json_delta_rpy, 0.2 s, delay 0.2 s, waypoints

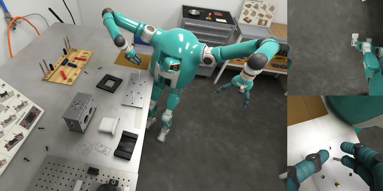R 205 -226 1046, -43 34 -84, 4 94 35, 16, tips 0 -17 146, 12 16 146, -12 16 146. L 346 433 1196, 1 1 -100, 0 -100 -1, 126, tips 0 75 145, 12 -74 147, -12 -74 147. Base. Camera 1075 267 1804, -60 -28 -75, -50 86 8

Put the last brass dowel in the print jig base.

{"right": {"position": {"x": 5.1, "y": 1.8, "z": -0.8}, "thumb": {"thumb_x": 0.0, "thumb_y": -0.2, "thumb_z": -0.2}, "index": {"index_x": 0.0, "index_y": 0.1, "index_z": 0.0}, "middle": {"middle_x": 0.0, "middle_y": 0.7, "middle_z": 0.7}}, "left": {"position": {"x": 5.3, "y": 2.6, "z": -3.0}, "rotation": {"roll": -0.5, "pitch": 0.6, "yaw": 0.0}}, "base": {"forward": 0.0, "left": 0.3, "turn_left": 0.0}}
